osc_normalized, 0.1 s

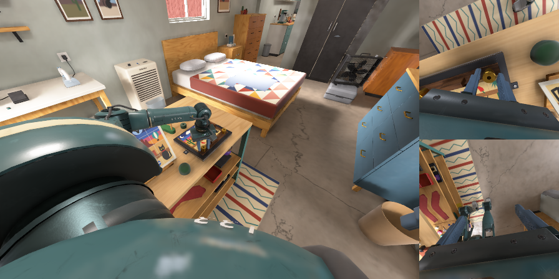R 356 -216 319, 0 0 -100, 0 -100 0, 110. L 447 384 52, 0 0 -100, -85 52 0, 36. Base. Head 39 44. Camera 93 52 573, 56 46 -69, 64 -77 0

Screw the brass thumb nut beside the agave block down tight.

[0.000, 0.000, 0.000, 0.000, 0.000, 0.000, -1.00, 0.000, 0.000, 0.000, 0.001, 0.001, 0.355, 0.35, 0.000, 0.000, 0.000, 0.000, 0.000]
